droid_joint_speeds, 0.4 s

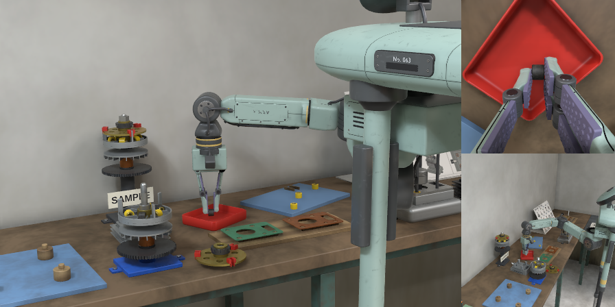R joints 40 98 -86 92 -82 94 -97, 766 64 843, 0 0 -100, 50 87 0, 13. Torso joints 586. Base. Camera -822 1003 1377, 83 -52 -21, -54 -84 -3

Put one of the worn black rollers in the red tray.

[0.00, -0.02, -0.02, 0.01, -0.02, -0.02, 0.01, 0.93, 0.000, 0.000, 0.000, 0.000]
